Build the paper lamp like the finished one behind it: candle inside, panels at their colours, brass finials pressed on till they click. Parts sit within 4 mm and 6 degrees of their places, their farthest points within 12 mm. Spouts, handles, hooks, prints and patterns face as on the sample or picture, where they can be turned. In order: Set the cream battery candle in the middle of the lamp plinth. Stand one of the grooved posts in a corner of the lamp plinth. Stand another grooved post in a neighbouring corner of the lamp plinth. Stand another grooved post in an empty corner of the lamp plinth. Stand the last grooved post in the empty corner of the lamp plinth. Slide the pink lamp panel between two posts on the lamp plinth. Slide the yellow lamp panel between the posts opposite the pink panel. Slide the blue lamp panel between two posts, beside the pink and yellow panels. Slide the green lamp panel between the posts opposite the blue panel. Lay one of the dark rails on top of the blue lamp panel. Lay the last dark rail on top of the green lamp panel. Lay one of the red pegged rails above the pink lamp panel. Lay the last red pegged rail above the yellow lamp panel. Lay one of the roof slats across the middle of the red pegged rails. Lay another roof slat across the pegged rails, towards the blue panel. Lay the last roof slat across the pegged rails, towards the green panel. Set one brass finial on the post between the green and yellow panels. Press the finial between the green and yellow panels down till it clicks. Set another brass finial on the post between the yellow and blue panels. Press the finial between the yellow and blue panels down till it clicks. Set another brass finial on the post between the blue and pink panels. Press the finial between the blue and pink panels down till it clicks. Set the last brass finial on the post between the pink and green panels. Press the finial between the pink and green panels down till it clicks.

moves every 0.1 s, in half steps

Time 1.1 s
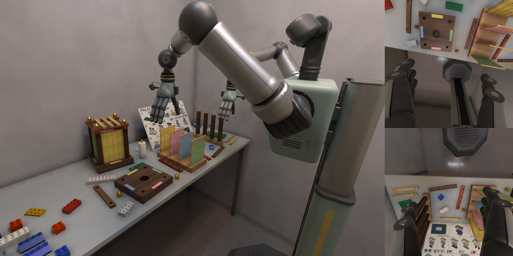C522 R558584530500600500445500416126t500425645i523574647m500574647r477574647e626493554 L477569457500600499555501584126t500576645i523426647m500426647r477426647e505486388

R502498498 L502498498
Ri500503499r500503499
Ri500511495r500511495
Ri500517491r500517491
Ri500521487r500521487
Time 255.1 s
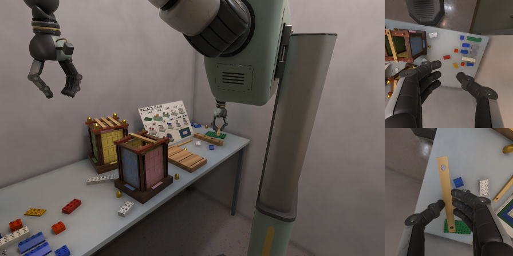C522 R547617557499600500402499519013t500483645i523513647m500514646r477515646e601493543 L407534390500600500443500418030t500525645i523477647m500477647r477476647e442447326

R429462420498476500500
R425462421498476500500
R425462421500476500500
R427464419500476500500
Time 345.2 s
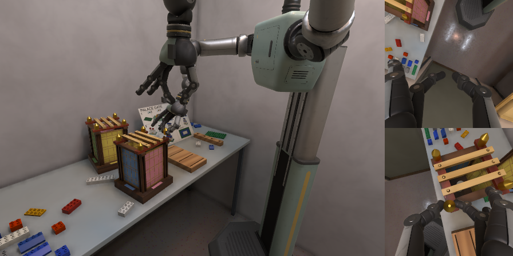C522 R474585456457584466436498577014t500484643i523577645m500516646r477578645e502496551 L493533381500600500596500471011t500515645i523405636m500486647r477397629e557448346

hold
hold
R496498504502500502500
R488496506
R492496506502500500500
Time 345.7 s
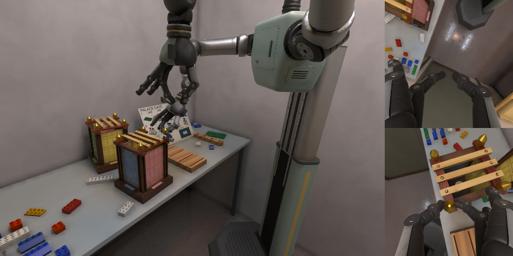C522 R473585457457584467436497576014t500484643i523577645m500516646r477578645e502495551 L493533381500600500596500471011t500515645i523405636m500486647r477397629e557448346

R498496504
hold
hold
R502504500
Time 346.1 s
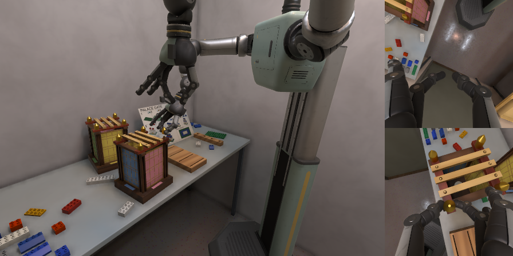C522 R472585457457584467436497576014t500484643i523577645m500516646r477578645e502495551 L493533381500600500596500471011t500515645i523405636m500486647r477397629e557448346

R502510500
R502514500
R502516502
R504518502t500526487m500458471
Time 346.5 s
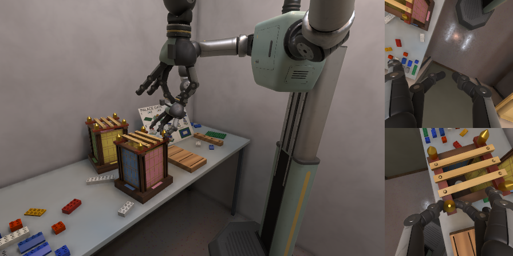C522 R472588457457584467436497576014t500484643i523577645m500516646r477578645e502497550 L493533381500600500596500471011t500515645i523405636m500486647r477397629e557448346

R504518502500500500500
R504512502
hold
hold
Rt500520491m500466480
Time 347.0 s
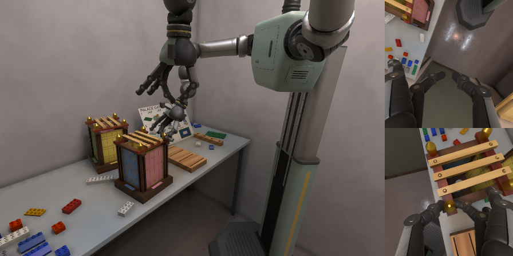C522 R472591456457584468436497576014t500484643i523577645m500516645r477578645e502499550 L493533381500600500596500471011t500515645i523405636m500486647r477397629e557448346

Rt500507497m500487495
Rt500499500m500499500
Rm500501500
hold
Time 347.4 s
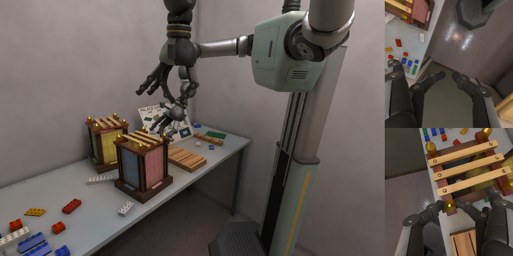C522 R472591457457584468436497576019t500481644i523577645m500518646r477578645e502499550 L493533381500600500596500471011t500515645i523405636m500486647r477397629e557448346

Rt500500499
Rt500498499m500501499
Rt500493500i500508496m500506499r500508496
Rt500491501i500514492m500507500r500514492
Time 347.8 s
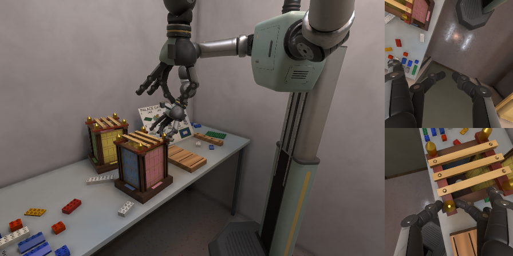C522 R472591457457584468436497576026t500478643i523581643m500522646r477582643e502499550 L493533381500600500596500471011t500515645i523405636m500486647r477397629e557448346

Rt500493502i500514492r500519488
R502498502502500498500t500497501i500513492r500513491
R500498502506500492500i500510493m500501501r500511492
R500496500510498486500i500509494r500507495
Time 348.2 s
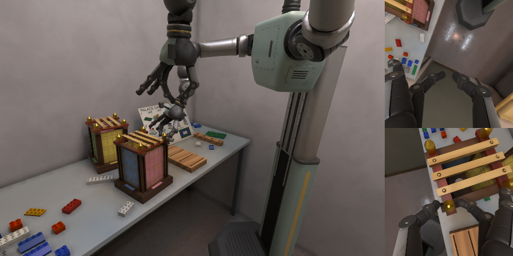C522 R472591457460587470435497576035t500473645i523597634m500526646r477600632e502498548 L493533381500600500596500471011t500515645i523405636m500486647r477397629e557448346

R500494498516498478500i500507495
R498492498520500474500
R498492498522500472500r500502498
R500492498522498472500
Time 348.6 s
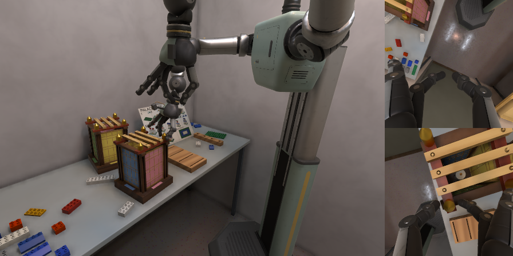C522 R471590456478596483435499576035t500473645i523601631m500526647r477601631e500494538 L493533381500600500596500471011t500515645i523405636m500486647r477397629e557448346

R500492498522498472500i500502498
R500494500522498472500i500502498
R500494500520500476500e501480420
R500494500516500482500e504478430
